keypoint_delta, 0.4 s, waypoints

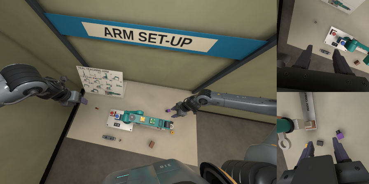R 282 762 114, -30 94 -15, 12 19 97, 52. L -344 532 142, 0 100 0, 100 0 4, 55. Base. Camera 1704, 0 93 36, 100 0 0

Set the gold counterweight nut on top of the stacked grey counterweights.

R524562412530517517541504517 L500500500500500500500500500 B500500500
